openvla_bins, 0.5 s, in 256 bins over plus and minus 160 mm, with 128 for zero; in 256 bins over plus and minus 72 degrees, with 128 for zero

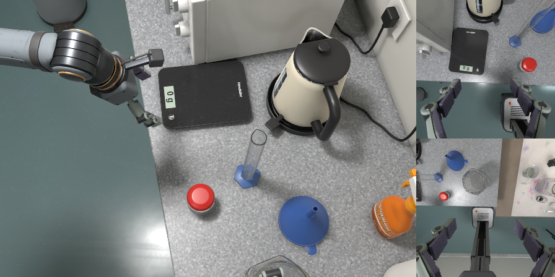R 88 241 571, -1 36 93, 21 91 -35, 106. L -114 -79 924, 39 21 90, 26 91 -33, 93. Camera 1060, 1 -36 -93

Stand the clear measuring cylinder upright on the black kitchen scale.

128 128 128 128 128 128 255 174 164 135 136 153 115 203
